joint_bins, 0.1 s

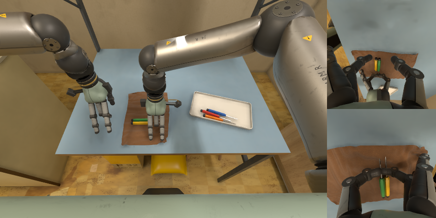R joints 100 5 -112 95 -68 12 0, 458 25 10, -8 0 -100, -100 1 8, 0, tips 0 -9 129, 23 89 140, 0 5 130, -23 84 142. L joints 116 49 -118 119 -67 14 -21, 465 208 93, 0 -14 -99, 100 0 0, 43, tips 0 32 145, 23 -103 129, 0 -29 147, -23 -103 129. Torso joints 676. Base. Camera 127 1 572, 57 -1 -82, -1 -100 0

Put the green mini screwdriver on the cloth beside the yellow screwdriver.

128 128 128 128 128 128 128 25 128 127 129 128 132 124 128 130 128 128 130 127 128 128 128 128 128 128 128 89 128 128 128 128 128 128 128 128 128 128 128 128 128 128 128 128
